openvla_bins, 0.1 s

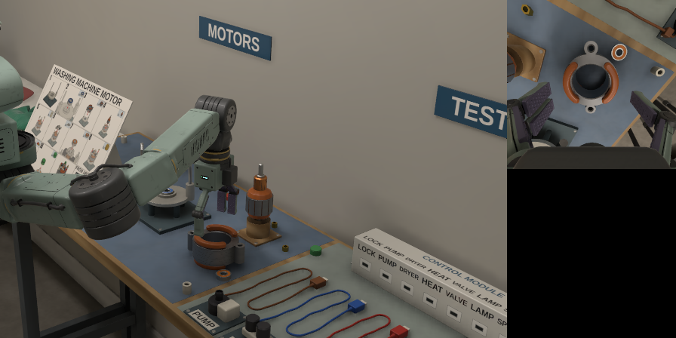R -86 114 1540, -4 92 39, -43 33 -84, 114. Base. Camera 791, 4 -92 -38

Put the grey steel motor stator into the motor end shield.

129 137 132 128 129 128 242 128 128 128
